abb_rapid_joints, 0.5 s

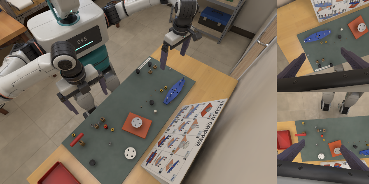R joints 112 32 -80 95 -68 109 -111, 420 -133 297, 0 0 -100, 0 100 0, 128. L joints 121 47 -97 84 110 -107 39, 478 289 292, 0 0 -100, 0 -100 0, 128. Torso joints 337. Base. Camera 781 -167 863, -41 32 -86, 64 77 -2
T_ROB_R: MoveAbsJ [112.4,31.9,-79.7,95.2,-67.9,109.4,-111.0], vmax, fine, tool0;
T_ROB_R: g_MoveTo 128.0;
T_ROB_L: MoveAbsJ [120.8,47.0,-97.1,84.4,109.8,-107.2,39.3], vmax, fine, tool0;
T_ROB_L: g_MoveTo 128.0;
Set_torso [337.3];
Set_base [0.0,0.0,0.0];

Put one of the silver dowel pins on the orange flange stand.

T_ROB_R: MoveAbsJ [112.4,32.2,-79.5,95.5,-67.9,109.4,-111.0], vmax, fine, tool0;
T_ROB_L: MoveAbsJ [120.7,46.5,-97.1,83.9,109.7,-107.2,39.2], vmax, fine, tool0;
Set_base [0.0,0.0,2.2];
